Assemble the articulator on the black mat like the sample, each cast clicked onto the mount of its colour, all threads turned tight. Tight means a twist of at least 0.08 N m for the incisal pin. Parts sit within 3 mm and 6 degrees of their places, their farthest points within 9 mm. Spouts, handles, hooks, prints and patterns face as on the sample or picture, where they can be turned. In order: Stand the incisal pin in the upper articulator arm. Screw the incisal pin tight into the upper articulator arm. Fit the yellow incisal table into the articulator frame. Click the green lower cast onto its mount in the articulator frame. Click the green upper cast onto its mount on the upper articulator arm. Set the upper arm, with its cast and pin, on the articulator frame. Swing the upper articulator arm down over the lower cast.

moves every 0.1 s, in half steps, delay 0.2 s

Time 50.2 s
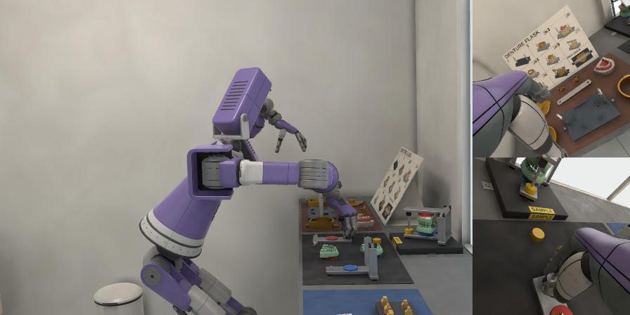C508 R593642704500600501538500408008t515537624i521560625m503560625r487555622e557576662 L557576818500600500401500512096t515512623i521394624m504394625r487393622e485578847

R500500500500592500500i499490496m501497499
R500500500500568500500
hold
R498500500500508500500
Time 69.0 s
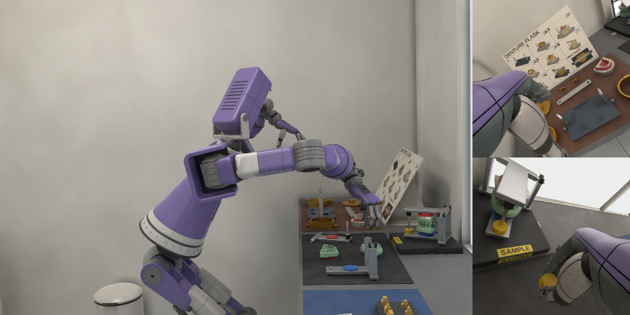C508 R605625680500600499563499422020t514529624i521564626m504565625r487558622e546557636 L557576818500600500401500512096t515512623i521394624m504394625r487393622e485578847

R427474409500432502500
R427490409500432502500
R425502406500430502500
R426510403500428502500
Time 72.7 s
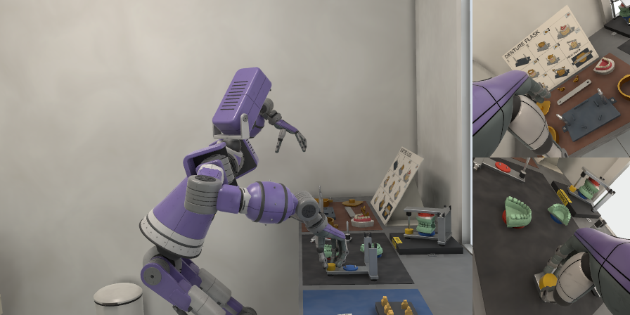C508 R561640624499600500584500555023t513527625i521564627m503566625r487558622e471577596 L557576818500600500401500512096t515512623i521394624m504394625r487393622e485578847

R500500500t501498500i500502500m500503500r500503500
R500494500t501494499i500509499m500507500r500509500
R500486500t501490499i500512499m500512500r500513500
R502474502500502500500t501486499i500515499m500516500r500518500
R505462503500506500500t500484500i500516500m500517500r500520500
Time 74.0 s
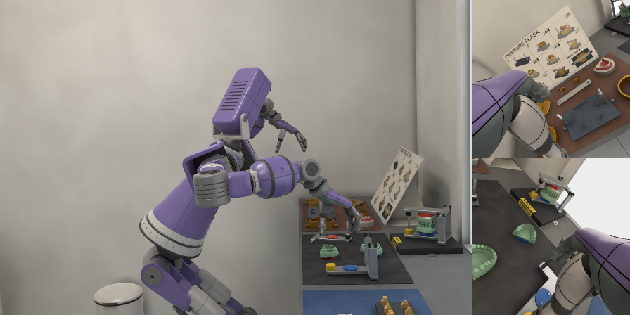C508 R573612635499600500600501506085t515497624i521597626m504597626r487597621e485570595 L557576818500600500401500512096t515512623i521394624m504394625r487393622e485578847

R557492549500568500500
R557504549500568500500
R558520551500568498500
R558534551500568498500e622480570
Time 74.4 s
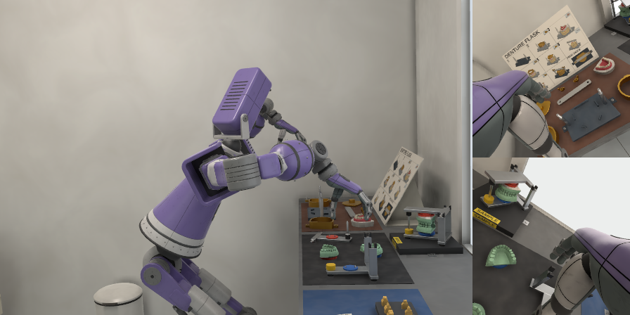C508 R585610645499600500592501460085t515497624i521597626m504597625r487597621e508561602 L557576818500600500401500512096t515512623i521394624m504394625r487393622e485578847

R555554549500568498500e615494577
R553564546500564500500e606512583
R545568539500554500500e586522576
R534558531500542498500
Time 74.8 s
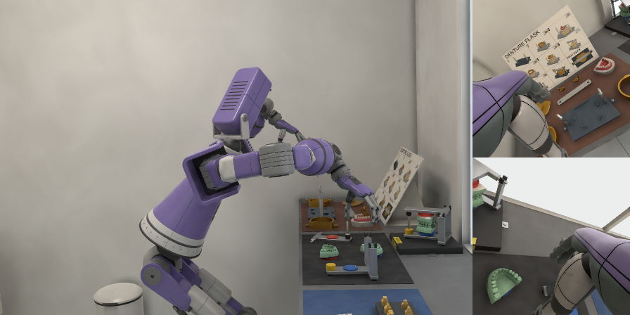C508 R595617654500600500567500426085t515497624i521597626m504597625r487597621e532560618 L557576818500600500401500512096t515512623i521394624m504394625r487393622e485578847

R522542519500528498500
R512528512500516498500
R505512505
hold
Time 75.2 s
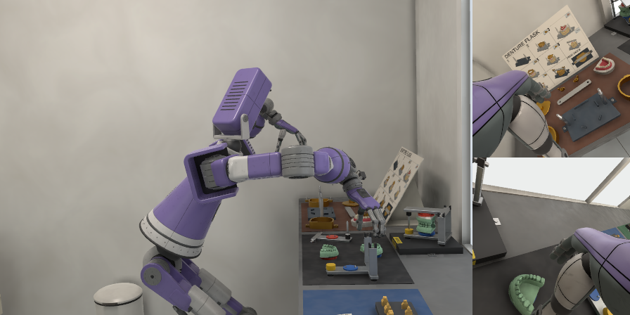C508 R602628659500600500545500411085t515497624i521597626m504597625r487597621e542564627 L557576818500600500401500512096t515512623i521394624m504394625r487393622e485578847

R500500500
hold
R500502500
R500510500
R500520500502500502500
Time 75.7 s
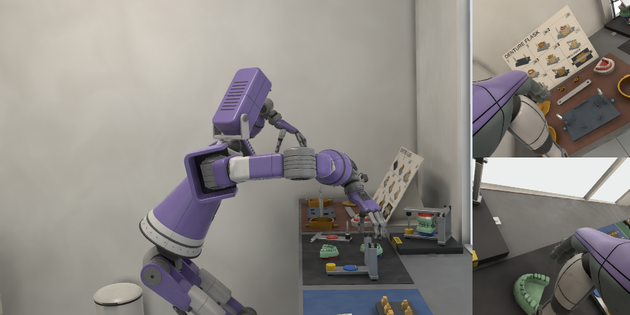C508 R602629660500600500544499410085t515497624i521597626m504597625r487597621e542565627 L557576818500600500401500512096t515512623i521394624m504394625r487393622e485578847

R500534500
R500546500
R500550500
R500546500
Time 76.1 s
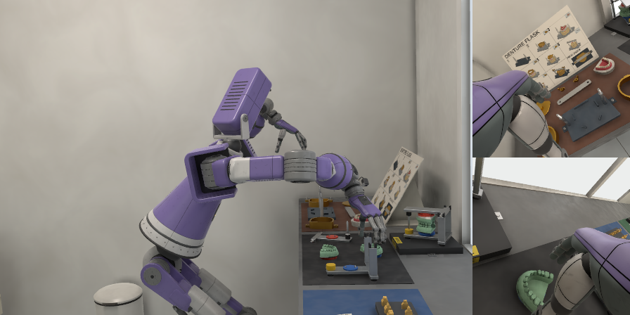C508 R602635660500600501544501410085t515497624i521597626m504597625r487597621e543568628 L557576818500600500401500512096t515512623i521394624m504394625r487393622e485578847

R502532500
R500518500e503504504
R500506500
R500502500
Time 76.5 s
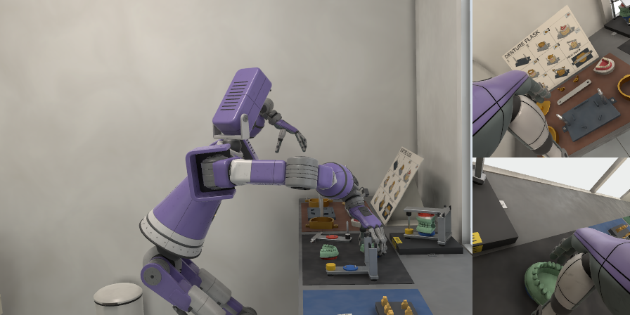C508 R602643660500600501544501410085t515497624i521597626m504597625r487597621e543572628 L557576818500600500401500512096t515512623i521394624m504394625r487393622e485578847

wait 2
Rt500503500i500498500m500498500r500496500
Rt500506500i500496500m500495500r500494500
Rr500494500
Rt500505500i500496500m500495500r500494500
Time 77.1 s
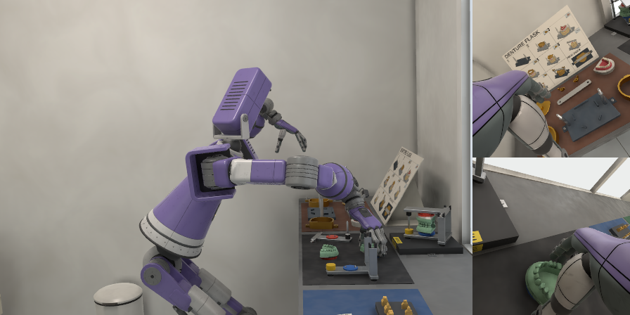C508 R602643660500600501544501410082t515498624i521596626m504596625r487595621e543572629 L557576818500600500401500512096t515512623i521394624m504394625r487393622e485578847

Rt500505500i500496500m500495500r500494500
Rt500505500i500496500m500495500r500494500
Rt500505500i500496500m500495500r500494500
Rt500505500i500496500m499500500r500495500
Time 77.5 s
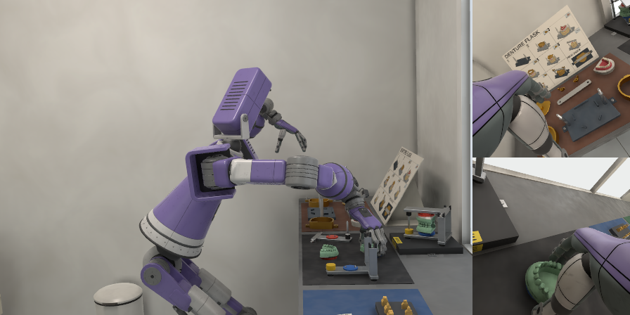C508 R602643660500600501544501410070t515505624i521590626m504589625r487587621e543572628 L557576818500600500401500512096t515512623i521394624m504394625r487393622e485578847

Rt500500501i500496500m500501500r500495500
Rt500499500i500496500r500495500
Rt500499500i500496500r500495500
Rt500498500i500496500r500495500
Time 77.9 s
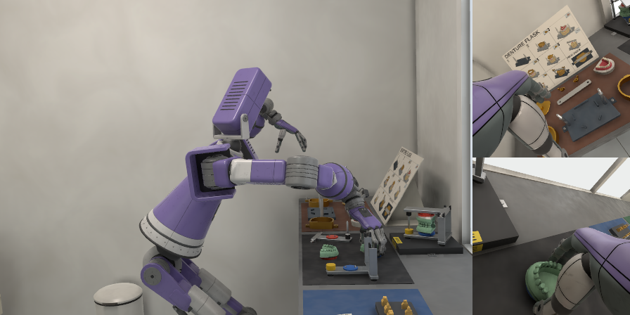C508 R602643660500600501544501410065t515507625i521585626m504589626r487580621e543572628 L557576818500600500401500512096t515512623i521394624m504394625r487393622e485578847

Rt500501500i500501500r500503500
Rt501516499i500493499m500495499
Rt502532496i499485498m500491499
Rt503541491i499478496m500488498
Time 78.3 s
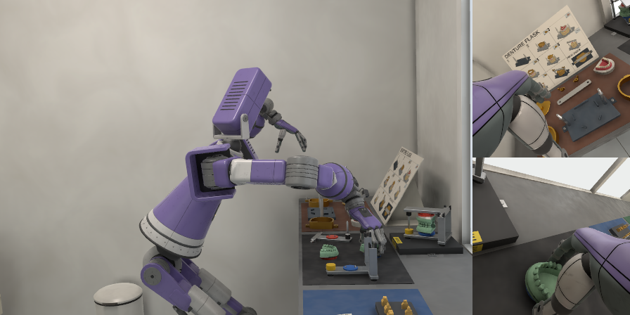C508 R602643660500600501544501410065t515506625i521584626m504589626r487578621e543572628 L557576818500600500401500512096t515512623i521394624m504394625r487393622e485578847

Rt503538491i499478496
Rt503539489i500474495m500484497r500496500
Ri500473495
R500496498
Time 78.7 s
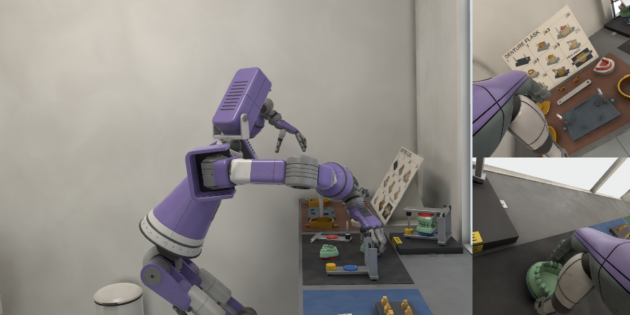C508 R602642660500600500544500410057t515513625i521583625m504587625r487581621e543571629 L557576818500600500401500512096t515512623i521394624m504394625r487393622e485578847

R500488498500498500500
R497466494500492500500
R494444491500482500500
R489420484500470500500e462452458
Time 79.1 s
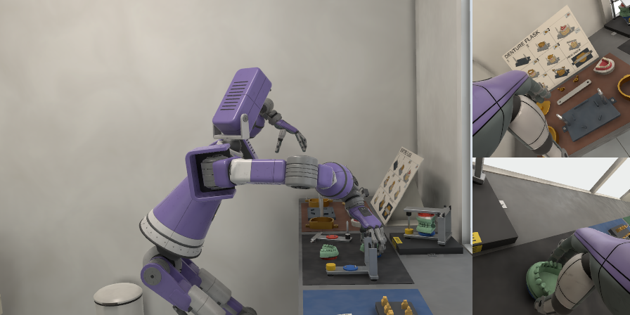C508 R602641660500600500545500411057t515513624i522582625m504587625r487578621e542570627 L557576818500600500401500512096t515512623i521394624m504394625r487393622e485578847

R486404478500458500500e446446449
R483396473500448500500e430448439
R479404471500442500500
R478420467500438500500
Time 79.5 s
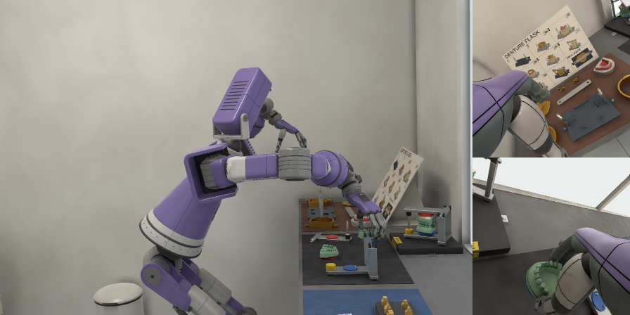C508 R600624656500600500565500424057t515513624i522582625m504587625r487578621e532560617 L557576818500600500401500512096t515512623i521394624m504394625r487393622e485578847

R478442465500436500500
R478470465500436502500
R478488465500432500500
R478498465500432500500
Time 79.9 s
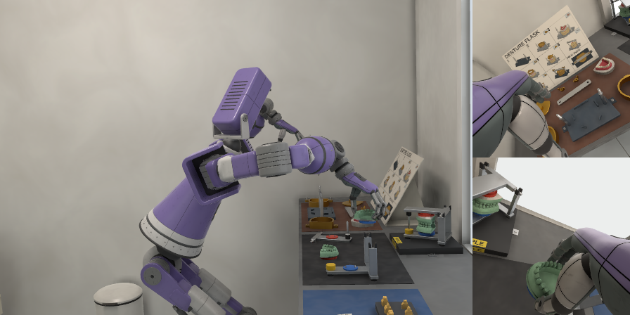C508 R595610649500600500591500458057t515513624i522582625m504587625r487578621e516559606 L557576818500600500401500512096t515512623i521394624m504394625r487393622e485578847

R475500464500432500500e430518470
R477500463500432500500
R477498463500432500500
R478500465500432500500
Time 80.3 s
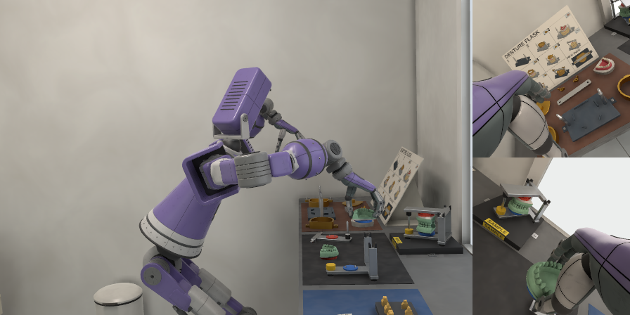C508 R590609642500600500600500505057t515513624i522582625m504587625r487578621e501564599 L557576818500600500401500512096t515512623i521394624m504394625r487393622e485578847

R477500463500432500500
R478500465498434500500
R476500466498432500500
R476500466500430500500
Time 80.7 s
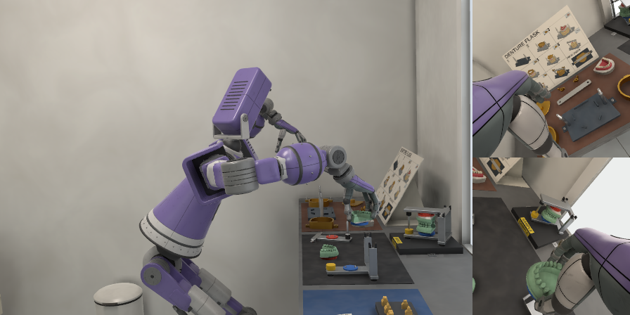C508 R586609635500600500587500549057t515513624i522582625m504587625r487578621e496567597 L557576818500600500401500512096t515512623i521394624m504394625r487393622e485578847

R478500465500432500500
R478502465498432500500e524496508
R478504467498434500500e530492509
R481518471500442500500
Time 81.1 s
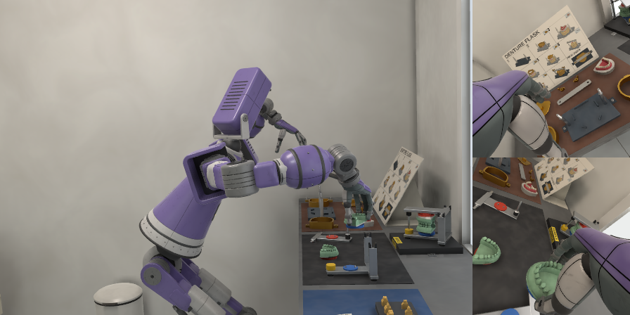C508 R580609627500600500550500587057t515513624i522582625m504587625r487578621e499568598 L557576818500600500401500512096t515512623i521394624m504394625r487393622e485578847

R484538476500452502500
R489564484498468502500
R494584491498480500500
R497590494
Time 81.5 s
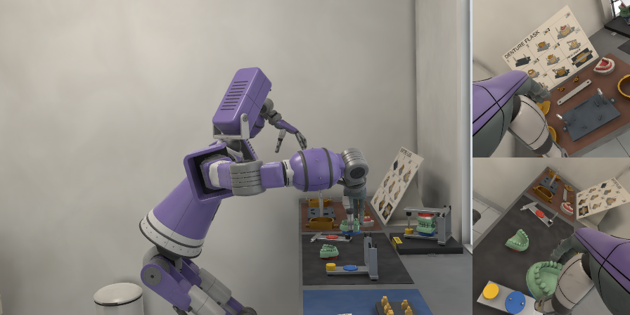C508 R577614622500600500519500598057t515513624i522582625m504587625r487578621e504569599 L557576818500600500401500512096t515512623i521394624m504394625r487393622e485578847

R498582498
R500558500
R500536500t502538490i498474495m501484498e506506501
R500516500e500498500
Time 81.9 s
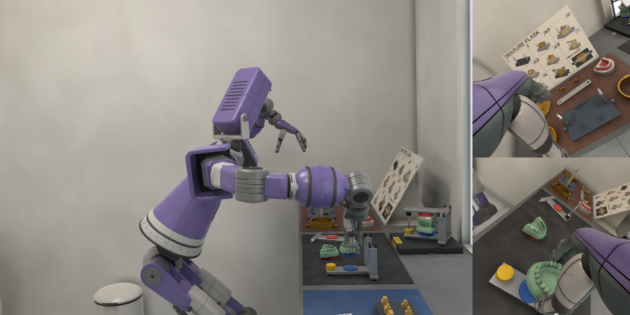C508 R577631622500600500514500599057t515513624i522582625m504587625r487578621e505574600 L557576818500600500401500512096t515512623i521394624m504394625r487393622e485578847

hold
hold
hold
R500500500500498500500
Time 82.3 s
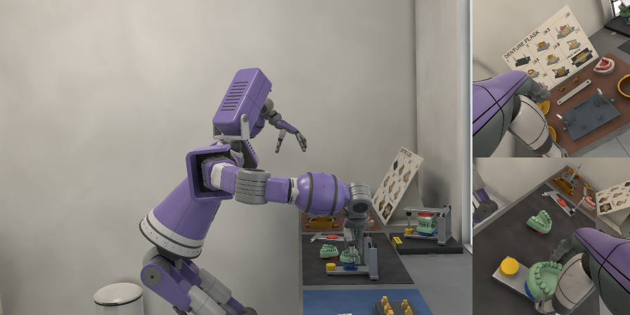C508 R577634622500600499514501599057t515513624i521582625m504587625r487578621e505574600 L557576818500600500401500512096t515512623i521394624m504394625r487393622e486579847

R498502498502498500500
R498506498
R498510498502500500500
R500512500
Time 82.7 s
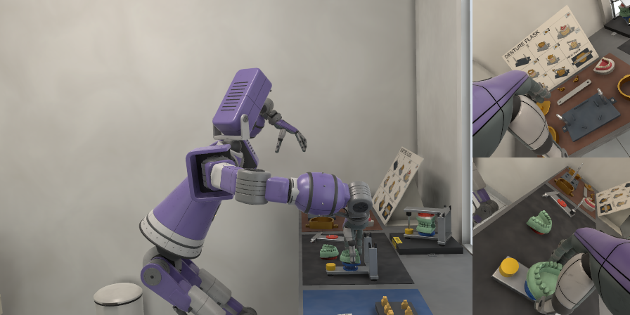C508 R576635621500600500513500599057t515513624i521582625m504587625r487578621e505575600 L557576818500600500401500512096t515512623i521394624m504394625r487393622e486579847

R500510502
R500510502
R500512500
R500514500
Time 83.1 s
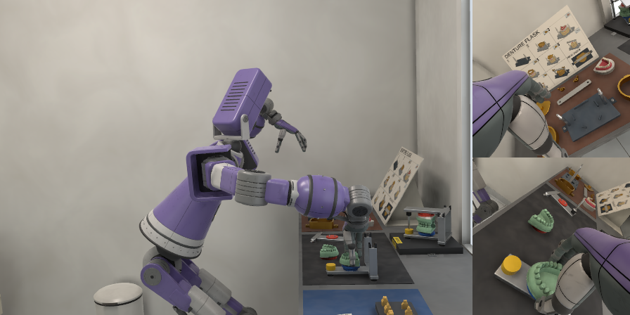C508 R576637621500600501513499599057t515512624i521582625m504587625r487578621e506575600 L557576818500600500401500512096t515512623i521394624m504394625r487393622e486579847

R500518500
R500522500
R500528500t503540489i499476496m500486498
R500532500
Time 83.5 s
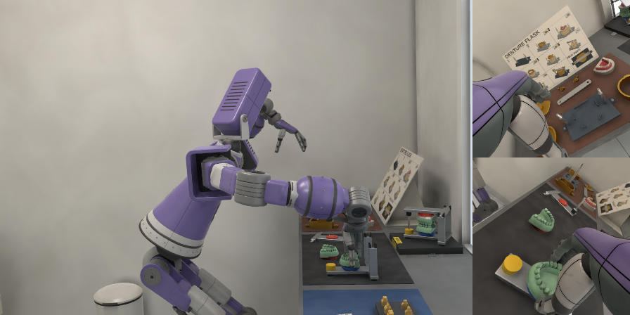C508 R576637622501600501513499599057t515512624i521582625m505586625r487577621e505576600 L557576818500600500401500512096t515512623i521394624m504394625r487393622e486579847

R502502498500500500500
R502500500500500502500t503536492i499479497m500488499
Rt503533493
Rt502534492m500487498
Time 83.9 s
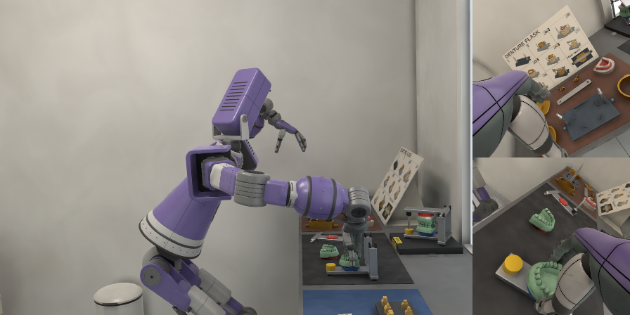C508 R576637621501600501513499599057t515512624i521582625m504587625r487577621e505576600 L557576818500600500401500512096t515512623i521394624m504394625r487393622e486579847

Rt503536491i499478496
R502502500
R500500500t503538490i499477496m500486498
hold
Rt503540489i499476495
hold
Rt503535492i499479497m500488498
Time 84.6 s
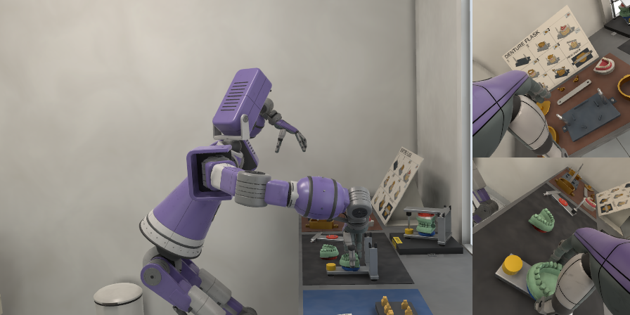C508 R576637621500600501513499599057t515512624i521582625m504587625r487577621e505576600 L557576818500600500401500512096t515512623i521394624m504394625r487393622e486579847

Rt501515498i500491499m500495499
R500502500t500499500i500501500m500501500
Rt500499500i500501500m500501500r500501500
Rt500499500i500502500m500502500r500503500
Rt500499500i500502500m500502500r500504500
Rt500496500i500504500m500504500r500506500
R500498500t501488499i500510500m500509500r500512500
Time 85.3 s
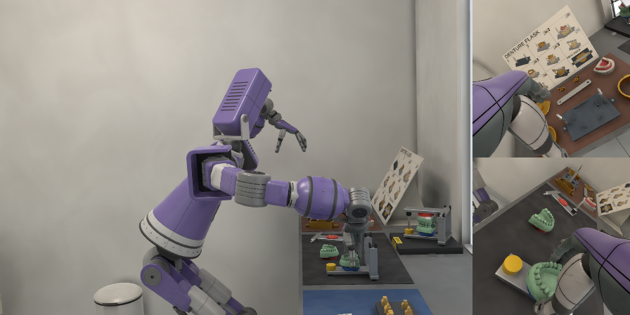C508 R576637622501600501513499599063t515509624i521585625m504589625r487580621e505576600 L557576818500600500401500512096t515512623i521394624m504394625r487393622e486579847

R500490500t500485499i500513500m500513500r500515500
R500478500t500490500i500509500m500509500r500513500
R500468500t500497501i500503500m500503500r500507500
R498454498500506500500m500498500
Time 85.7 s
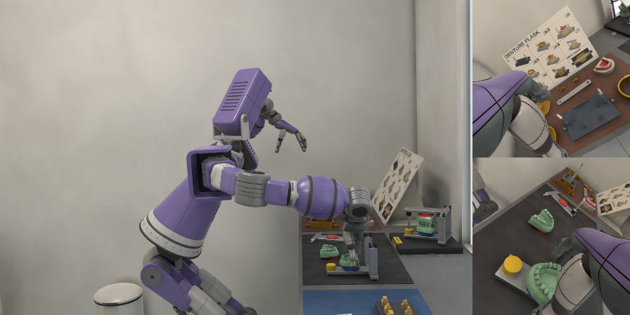C508 R576636622500600501513499599089t515495624i521597625m504601625r487595621e505575600 L557576818500600500401500512096t515512623i521394624m504394625r487393622e486579847

R493438495500512500500m500496500
R486420492500522500500t500501500
R480408489498530502500
R478406490498534500500m500499500
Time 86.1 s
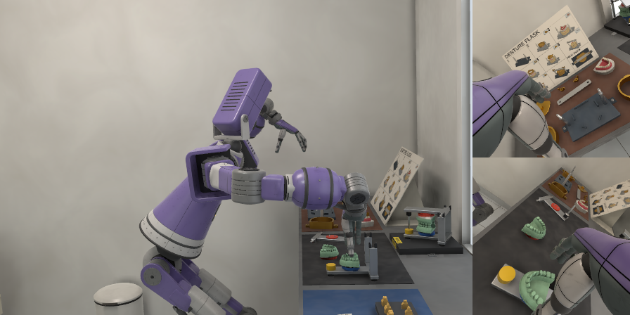C508 R574621620501600501524499597086t515496625i521597625m504598625r487597621e501573598 L557576818500600500401500512096t515512623i521394624m504394625r487393622e486579847

R480416489500534500500
R484434491500528502500
R488454492500522502500
R493478497
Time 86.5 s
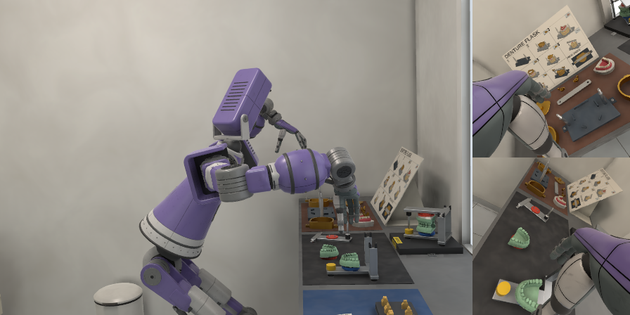C508 R571606618500600500543500590085t515497625i521597625m504597625r487597621e492570596 L557576818500600500401500512096t515512623i521394624m504394625r487393622e486579847

R498490498500504500500
hold
hold
R500502500
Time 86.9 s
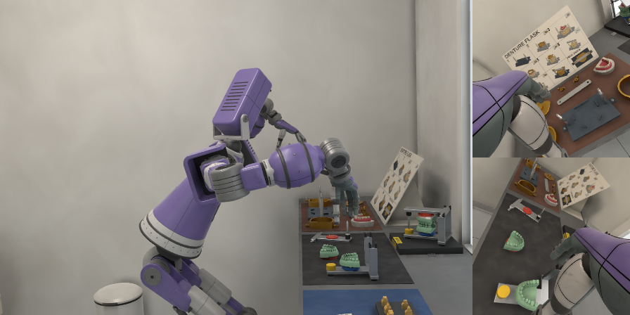C508 R570603618500600500547500588085t515497625i521597625m504597625r487597621e490570596 L557576818500600500401500512096t515512623i521394624m504394625r487393622e486579847

B500499500
B500497500
B499493500
B499490500
B498486500
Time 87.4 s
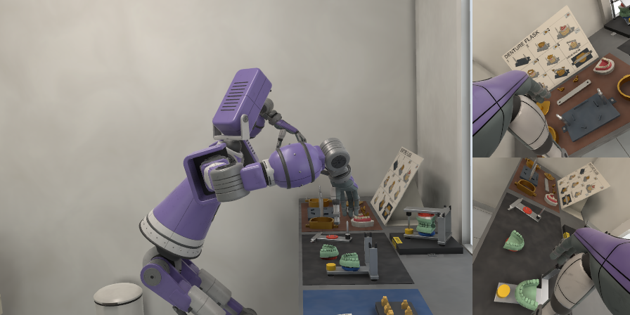C508 R570603617500600500547500588085t515497625i521597625m504597625r487597621e490570595 L557576817500600500401500512096t515512623i521394624m504394625r487393622e485579846

B498484500
B498481500
B498478500
B497475500
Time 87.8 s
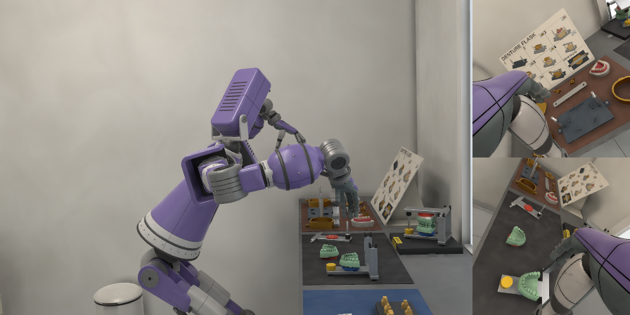C508 R568603610500600500547500588085t515497625i521597625m504597625r487597621e488570589 L555576810500600500401500512096t515512623i521394624m504394625r487393622e484579840

B497473500
B497470500
B497468500
B496466500
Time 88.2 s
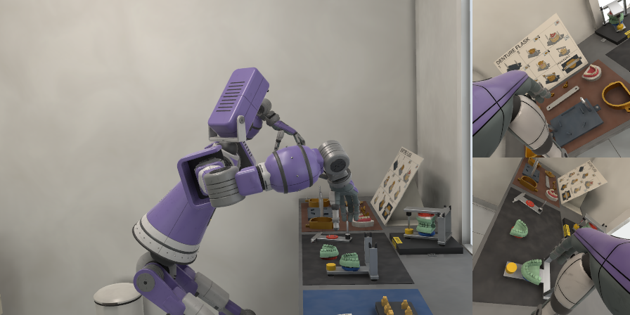C508 R565603598500600500547500588085t515497625i521597625m504597625r487597621e486570578 L552576798500600500401500512096t515512623i521394624m504394625r487393622e481579829

B496464499
B496463499
B496461500
B495460500
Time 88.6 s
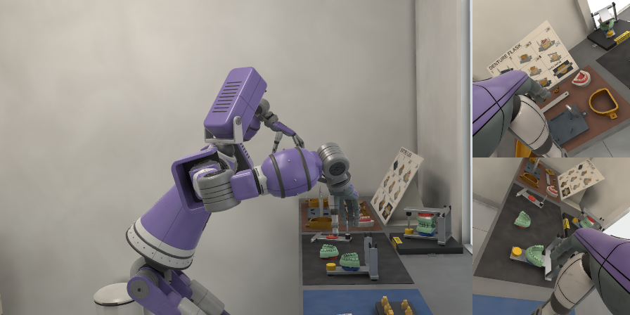C508 R562603586500600500548500588085t515497625i521597625m504597625r487597621e482570564 L550576786500600500401500512096t515512623i521394624m504394625r487393622e478579815

B495459500
B495459500
B496458500
B496458500
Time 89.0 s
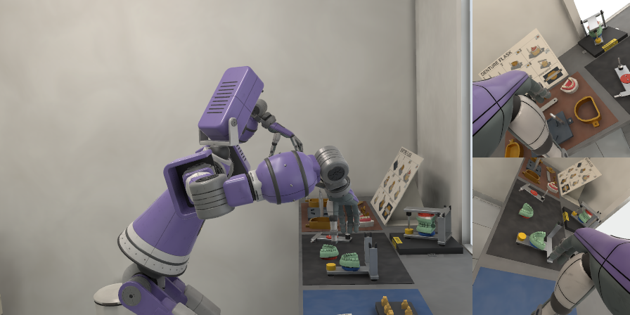C508 R558603567500600500547500588085t515497625i521597625m504597625r487597621e478570548 L545576768500600500401500512096t515512623i521394624m504394625r487393622e474579799

B496458500
B495457500
B495459499
B495459499
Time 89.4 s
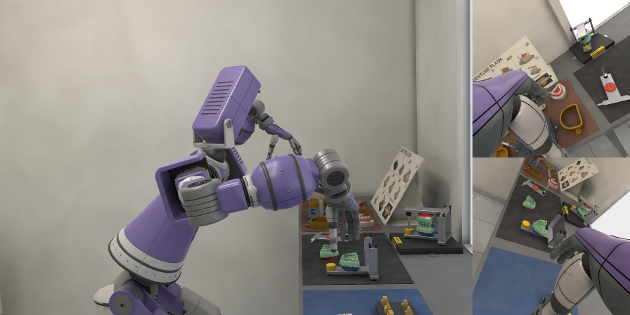C508 R554603552500600500547500588085t515497625i521597625m504597625r487597621e475570531 L542576753500600500401500512096t515512623i521394624m504394625r487393622e470579782

B496461500
B496461500
B496464500
B496464500
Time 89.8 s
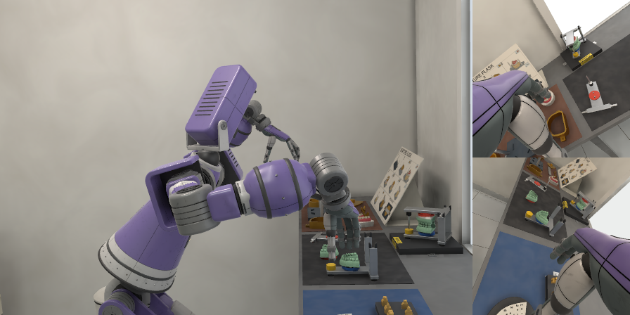C508 R550603536500600500548500588085t515497625i521597625m504597625r487597621e471570515 L538576737500600500401500512096t515512623i521394624m504394625r487393622e467579766

B496467500
B497469500
B497471500
B497474500
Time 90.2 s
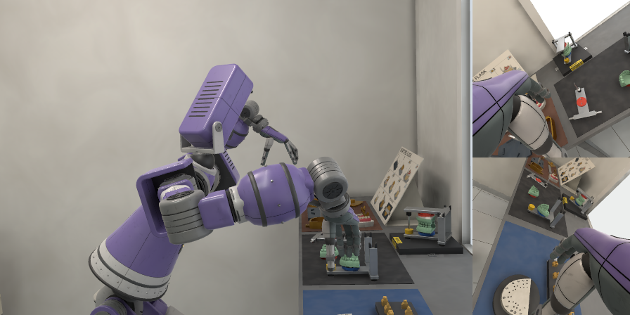C508 R547603521500600500548500588085t515497625i521597625m504597625r487597621e467570501 L534576722500600500401500512096t515512623i521394624m504394625r487393622e463579752

B497477500
B498479500
B498481500
B498484499
